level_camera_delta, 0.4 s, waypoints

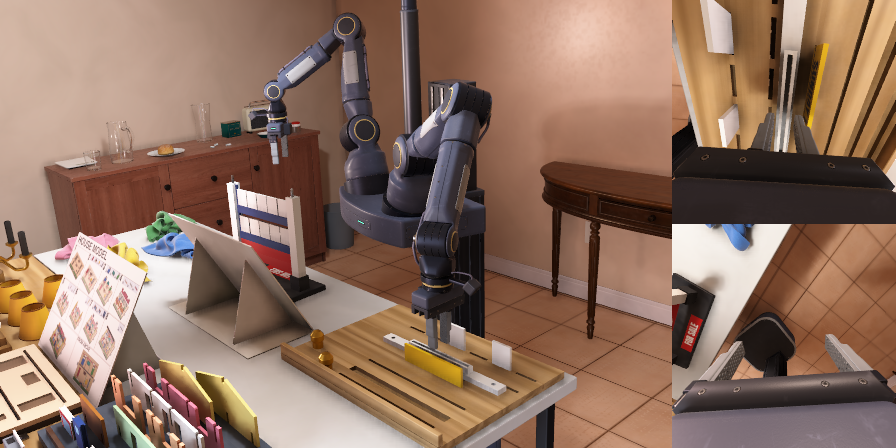R -218 439 2258, 0 100 0, 19 0 98, 110. L 173 665 1288, 0 100 0, -78 0 -62, 26. Base. Camera 737, -2 29 96, 100 7 0

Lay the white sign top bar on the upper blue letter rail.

R500500500500500500500 L499532501 B500500500
